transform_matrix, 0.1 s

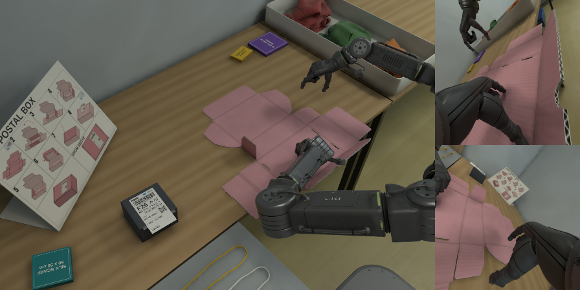R 644 -175 102, 13 18 -97, 57 79 22, 47, tips 13 -2 104, 13 79 104, 5 37 62, -8 34 56, -17 33 50. L 474 27 10, 5 0 -100, -71 70 -4, 65, tips 12 15 100, 13 -88 104, 5 -36 62, -8 -33 56, -18 -33 50. Base. Camera -7 832 1076, 50 -44 -74, -65 -76 1
right matrix: -0.812 0.568 0.131 0.644 0.583 0.792 0.182 -0.175 0.000 0.224 -0.974 0.102; gripper: 0.047; thumb: 0.013 -0.002 0.104; index: 0.013 0.079 0.104; middle: 0.005 0.037 0.062; ring: -0.008 0.034 0.056; little: -0.017 0.033 0.050
left matrix: -0.701 -0.711 0.055 0.474 -0.712 0.702 -0.001 0.027 -0.038 -0.040 -0.998 0.010; gripper: 0.065; thumb: 0.012 0.015 0.100; index: 0.013 -0.088 0.104; middle: 0.005 -0.036 0.062; ring: -0.008 -0.033 0.056; little: -0.018 -0.033 0.050
base: 0.000 0.000 0.000

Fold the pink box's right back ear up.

right matrix: -0.812 0.570 0.126 0.647 0.584 0.792 0.177 -0.176 0.001 0.217 -0.976 0.087; gripper: 0.033; thumb: 0.012 0.009 0.091; index: 0.013 0.068 0.092; middle: 0.005 0.037 0.063; ring: -0.009 0.034 0.056; little: -0.018 0.033 0.051
left matrix: -0.698 -0.695 0.170 0.473 -0.705 0.709 0.001 0.027 -0.121 -0.120 -0.985 0.012; gripper: 0.061; thumb: 0.012 0.014 0.100; index: 0.013 -0.081 0.106
